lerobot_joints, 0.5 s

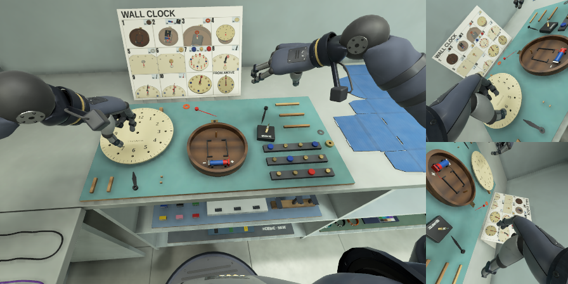R joints 56 61 -41 111 81 -62 -44, 569 -250 177, 52 -10 -85, 27 96 5, 96, tips 15 -12 123, 23 106 124, 6 106 125, -10 40 66, -22 39 60. L joints 74 61 -68 131 66 -73 41, 455 167 138, -1 0 -100, -88 48 0, 22, tips 16 -21 125, 15 -72 126, 7 -44 74, -10 -40 66, -22 -39 60. Torso joints 675. Camera 123 -10 517, 59 -8 -80, -13 -99 0
{"right_j1.pos": 55.9, "right_j2.pos": 61.4, "right_j3.pos": -41.5, "right_j4.pos": 110.7, "right_j5.pos": 80.7, "right_j6.pos": -61.9, "right_j7.pos": -43.7, "right_grip.pos": 100, "right_thumb_x.pos": 15.1, "right_thumb_y.pos": -12.3, "right_thumb_z.pos": 123.0, "right_index_x.pos": 23.3, "right_index_y.pos": 105.5, "right_index_z.pos": 124.3, "right_middle_x.pos": 5.9, "right_middle_y.pos": 106.3, "right_middle_z.pos": 125.3, "right_ring_x.pos": -9.8, "right_ring_y.pos": 40.3, "right_ring_z.pos": 66.4, "right_little_x.pos": -21.6, "right_little_y.pos": 38.7, "right_little_z.pos": 60.1, "left_j1.pos": 74.1, "left_j2.pos": 61.2, "left_j3.pos": -67.8, "left_j4.pos": 131.0, "left_j5.pos": 66.2, "left_j6.pos": -72.6, "left_j7.pos": 40.8, "left_grip.pos": 23, "left_thumb_x.pos": 15.5, "left_thumb_y.pos": -21.0, "left_thumb_z.pos": 124.8, "left_index_x.pos": 15.2, "left_index_y.pos": -71.9, "left_index_z.pos": 125.7, "left_middle_x.pos": 6.7, "left_middle_y.pos": -44.1, "left_middle_z.pos": 74.3, "left_ring_x.pos": -9.8, "left_ring_y.pos": -40.5, "left_ring_z.pos": 65.7, "left_little_x.pos": -21.5, "left_little_y.pos": -38.9, "left_little_z.pos": 59.7, "t1.pos": 674.6}

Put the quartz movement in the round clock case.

{"right_j1.pos": 53.6, "right_j2.pos": 56.0, "right_j3.pos": -36.8, "right_j4.pos": 104.9, "right_j5.pos": 91.6, "right_j6.pos": -79.7, "right_j7.pos": -37.7, "right_grip.pos": 100, "right_thumb_x.pos": 14.9, "right_thumb_y.pos": -12.0, "right_thumb_z.pos": 123.1, "right_index_x.pos": 22.6, "right_index_y.pos": 105.6, "right_index_z.pos": 124.3, "right_middle_x.pos": 5.4, "right_middle_y.pos": 106.3, "right_middle_z.pos": 125.3, "right_ring_x.pos": -9.9, "right_ring_y.pos": 40.2, "right_ring_z.pos": 66.7, "right_little_x.pos": -21.4, "right_little_y.pos": 38.7, "right_little_z.pos": 60.1, "left_j1.pos": 74.3, "left_j2.pos": 61.2, "left_j3.pos": -67.7, "left_j4.pos": 131.0, "left_j5.pos": 66.4, "left_j6.pos": -72.7, "left_j7.pos": 40.8, "left_grip.pos": 23, "left_thumb_x.pos": 15.4, "left_thumb_y.pos": -21.2, "left_thumb_z.pos": 124.8, "left_index_x.pos": 14.7, "left_index_y.pos": -71.9, "left_index_z.pos": 126.1, "left_middle_x.pos": 6.6, "left_middle_y.pos": -44.0, "left_middle_z.pos": 74.4, "left_ring_x.pos": -9.9, "left_ring_y.pos": -40.6, "left_ring_z.pos": 65.8, "left_little_x.pos": -21.3, "left_little_y.pos": -38.8, "left_little_z.pos": 59.7, "t1.pos": 673.8}
